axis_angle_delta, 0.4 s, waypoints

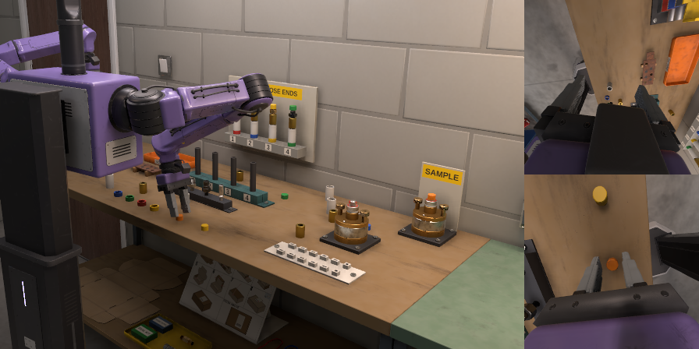R 261 -179 30, -4 -27 -96, -99 15 0, 38. L 419 386 307, 0 0 -100, 89 -46 0, 94. Base. Camera -957 -1215 646, 81 50 -30, 53 -85 2

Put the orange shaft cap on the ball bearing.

right position: 0.1 0.0 -1.4; rotation: 0.70 -0.53 0.49 0.1
left position: 0.0 0.0 0.0
base: 0.0 0.0 0.0
